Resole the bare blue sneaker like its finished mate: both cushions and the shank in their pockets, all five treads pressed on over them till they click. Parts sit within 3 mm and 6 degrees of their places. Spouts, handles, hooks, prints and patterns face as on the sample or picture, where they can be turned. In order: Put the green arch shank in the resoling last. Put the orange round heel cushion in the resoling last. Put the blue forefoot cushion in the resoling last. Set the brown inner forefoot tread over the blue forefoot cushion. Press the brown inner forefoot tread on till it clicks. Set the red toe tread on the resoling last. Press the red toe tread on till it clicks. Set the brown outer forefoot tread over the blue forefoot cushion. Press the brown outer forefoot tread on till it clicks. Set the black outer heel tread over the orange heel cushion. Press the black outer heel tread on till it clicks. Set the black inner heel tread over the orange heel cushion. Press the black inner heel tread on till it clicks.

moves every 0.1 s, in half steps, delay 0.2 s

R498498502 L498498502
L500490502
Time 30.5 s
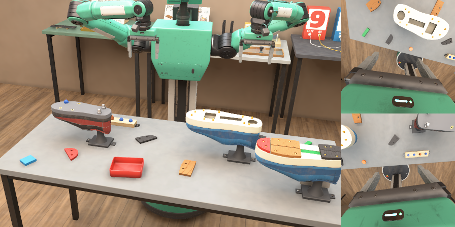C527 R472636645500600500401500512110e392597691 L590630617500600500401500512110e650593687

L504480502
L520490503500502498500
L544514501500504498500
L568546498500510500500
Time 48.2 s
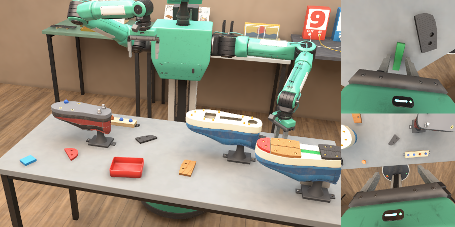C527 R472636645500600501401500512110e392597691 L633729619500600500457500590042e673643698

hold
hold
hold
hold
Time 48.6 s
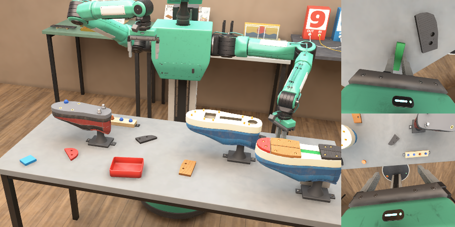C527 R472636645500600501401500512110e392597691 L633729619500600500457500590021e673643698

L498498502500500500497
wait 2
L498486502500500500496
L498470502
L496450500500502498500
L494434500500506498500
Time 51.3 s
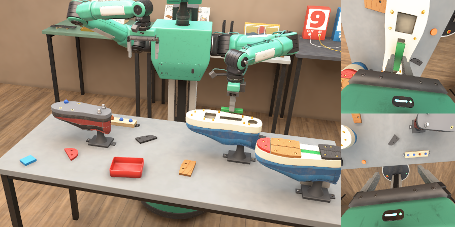C527 R471636645500600501401500512110e392597691 L566675590500600500522500598021e634620655

hold
hold
hold
hold
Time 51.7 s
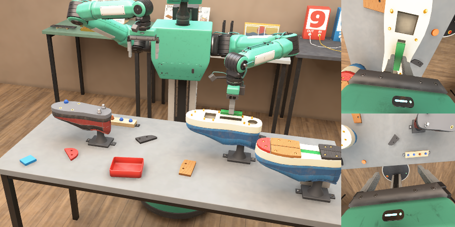C527 R471636645500600501401500512110e392597691 L566676590500600500522500598021e634621654

hold
L502498502
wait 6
L498504506
L498512508
L498518508500500502500
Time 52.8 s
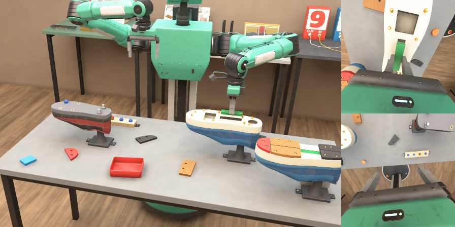C527 R471636645500600501401500512110e392597691 L566677590500600500522500598021e634621654

L498518506e498504498
L500516502
L500512502
L500510502
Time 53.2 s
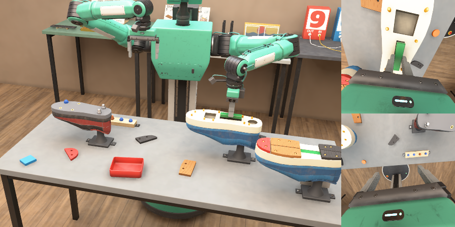C527 R472636645500600501401500512110e392597691 L566681591499600500522500598021e635622655

L498508502
L498506502
L500504502
hold
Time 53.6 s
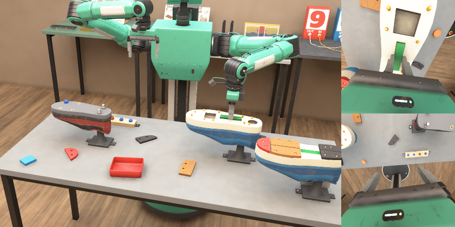C527 R471636645500600501401500512110e392597691 L566683591499600500522500598021e635623654

hold
hold
L498498502500500500510
L498498502500500500509
hold
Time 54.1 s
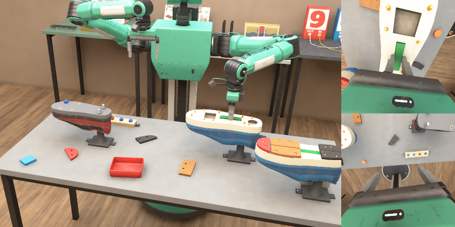C527 R471636645500600501401500512110e392597691 L566684591499600500522500598025e635624654

hold
hold
hold
L500486504
L500472506
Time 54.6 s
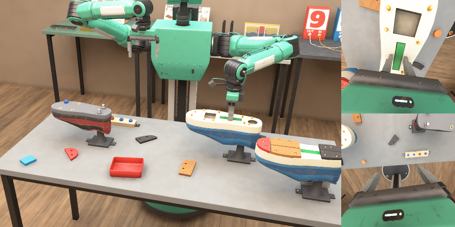C527 R471636645500600501401500512110e392597691 L566684591499600500522500598030e635624654

L498456514498492500500
L495448532500480498500
L490458568500462500500e517474521
L485476600500448500528e529474531
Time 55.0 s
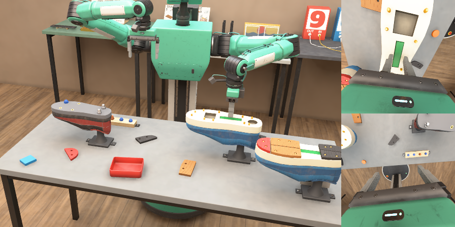C527 R471636645500600501401500512110e392597691 L566677593499600499518501598030e636620656

L484500612500438500500e531484531
L482518609500432500500e527496525
L485534600502430500500e521500519
L485542592502432500500
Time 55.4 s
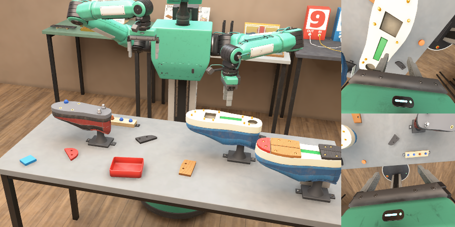C527 R471636645500600501401500512110e392597691 L562674613500600499478501598058e643617663

L485552588502432500500
L487562582502430500500
L490576570500432500500e502516494
L492590560500432500500e496520488
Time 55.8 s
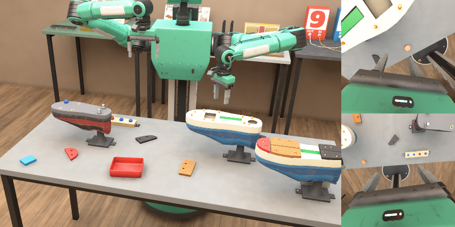C527 R471636645500600501401500512110e392597691 L559684632500600499433500574058e646618665

L492602546500438500500e491532480
L493610534500446500500e489542474
L497592520500464500500e487540476
L500568510500482502500e491532484
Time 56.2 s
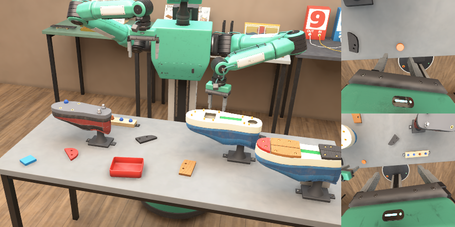C527 R471636645500600501401500512110e392597691 L557705643500600500406500535058e644624661

L500542504500492502500
L500524502
L498512500
hold
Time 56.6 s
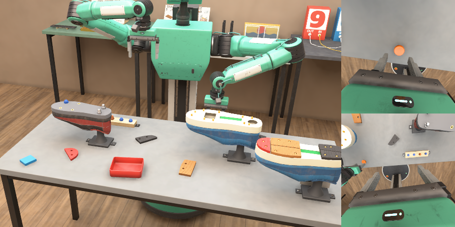C527 R472636645500600501401500512110e392597691 L557719645500600500402500522058e643629659

L500500502
hold
hold
L498510500
L496520498
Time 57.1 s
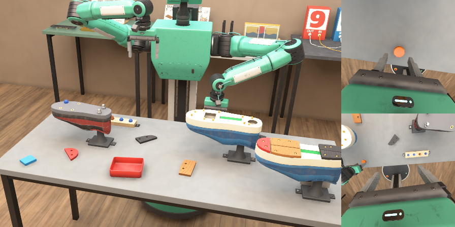C527 R471636645500600501401500512110e392597691 L557720645499600500402499522058e643630659

L496528498
L496532498
L498528500
L500520500
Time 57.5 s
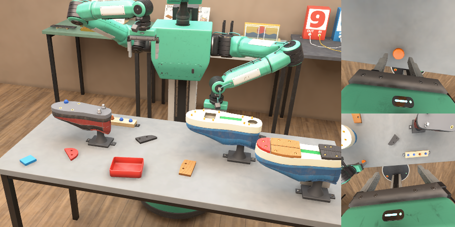C527 R471636645500600501401500512110e392597691 L556725644500600500402499522058e641633656

L500512502
hold
hold
L500498502500500498477
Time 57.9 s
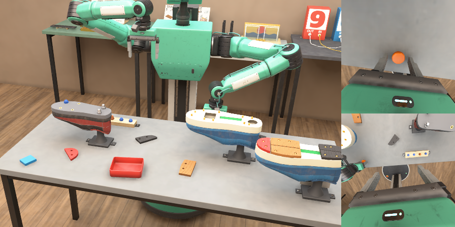C527 R471636645500600501401500512110e392597691 L556729644499600500402499522058e640635656

hold
hold
hold
hold
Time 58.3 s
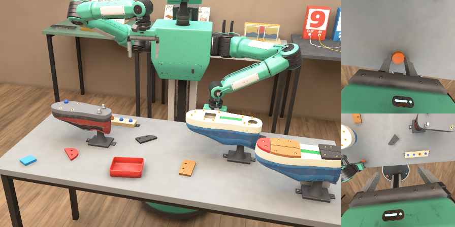C527 R471636645500600501401500512110e392597691 L556729644500600500402500522037e640635655

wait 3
L500488502500500500496
L500474502
L500454500e506474508
L500436498500500500505e508464512
L504412492e517454523
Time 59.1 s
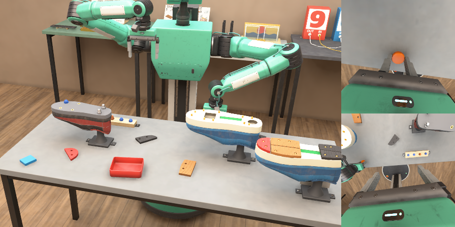C527 R471636645500600501401500512110e392597691 L556726644500600500402500522037e641632657

L508392486e519452529
L513384476500500500500e523454533
L517386467e519460531
L524392453e515468527
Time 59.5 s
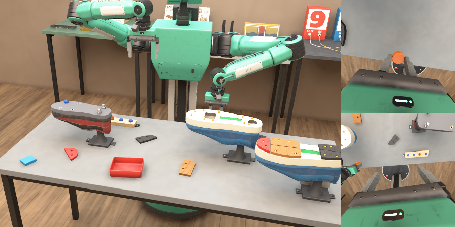C527 R471636645500600501401500512110e392597691 L558706641500600500403500522036e645622663

L530400441e511472522
L536414429e506480514
L543424419e502484508
L547438412e496490500
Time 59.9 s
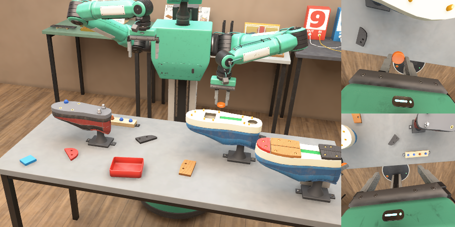C527 R471636645500600501401500512110e392597691 L564683630500600500403500522036e648616668

L549446406e490492494
L549456402e482496485
L551466400e477496479
L553482398e473502473
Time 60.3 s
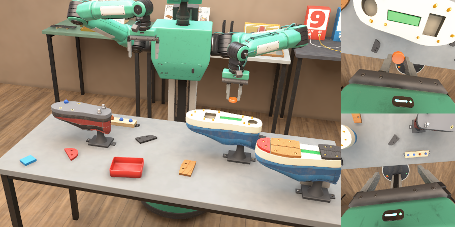C527 R472636645500600501401500512110e392597691 L574670610499600501403499522036e647614668

L551496400e471510469
L541520423e475516471
L526540451e483518477
L513542478
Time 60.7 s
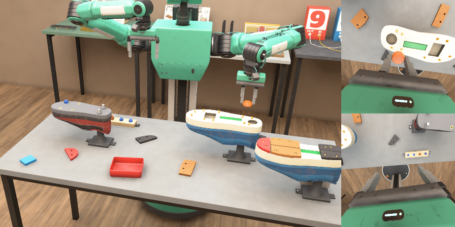C527 R472636645500600501401500512110e392597691 L585667589499600501402499522036e642616662

L502534494
L500522502
L500512502
hold
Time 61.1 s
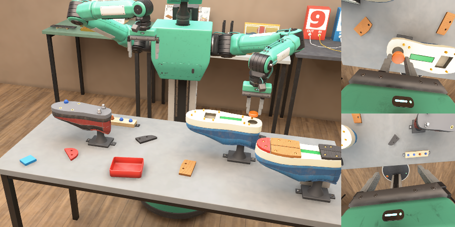C527 R472636645500600501401500512110e392597691 L588676584500600500402500522036e641619661

hold
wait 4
L498504502
L500510500
L500514500
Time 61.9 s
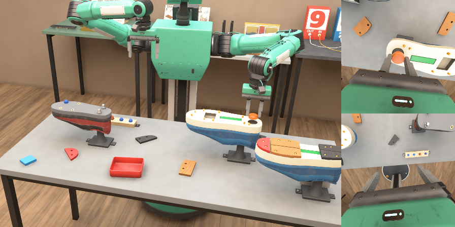C527 R472636645500600501401500512110e392597691 L588677584500600500402500522036e641619661

L500514502
L500514502
L500512502
L498510502
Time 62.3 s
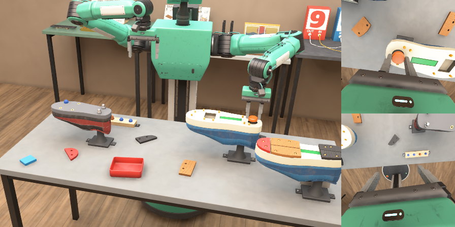C527 R472636645500600501401500512110e392597691 L588680584500600500402500522036e642621660

L498508502
L500506502
L500506504
hold
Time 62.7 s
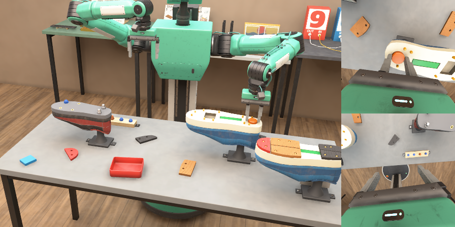C527 R472636645500600501401500512110e392597691 L588683583500600500402500522036e642622660

hold
hold
L498498502500500500510
hold
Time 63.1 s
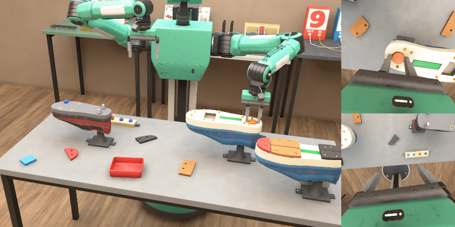C527 R472636645500600501401500512110e392597691 L588684584500600500402500522036e642622660

hold
hold
hold
hold
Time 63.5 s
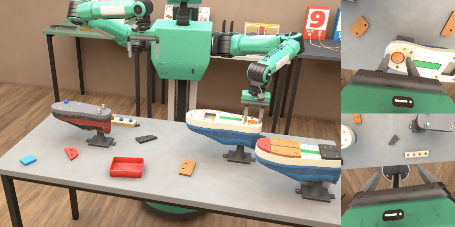C527 R472636645500600501401500512110e392597691 L588684584500600500402500522046e642622660

L500490502
L500480502500500500540
L500466502500500500540e494484502
L498456502498500500540e492478502
L498438502498500500536
L498426504
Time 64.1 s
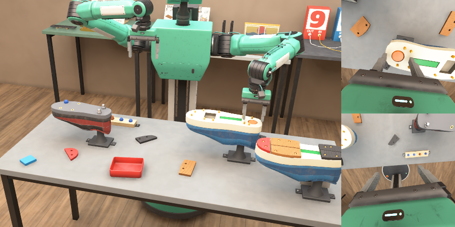C527 R472636645500600501401500512110e392597691 L588679584500600500402500522085e641619661

L500432502
L500450502
L498468502
L498480502
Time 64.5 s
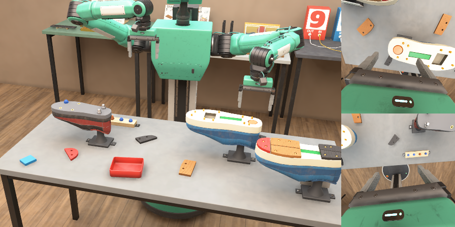C527 R472636645500600501401500512110e392597691 L588665584500600499402500522110e640615661

hold
hold
hold
B503498503
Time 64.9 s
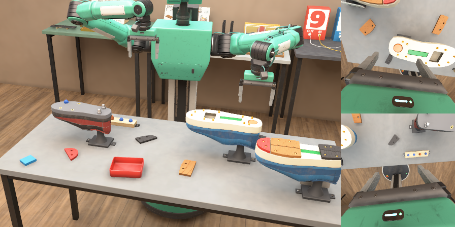C527 R472636645500600501401500512110e392597691 L588662584500600500402500522110e640614661

B513493510
B526487520
B537481528
B543478533
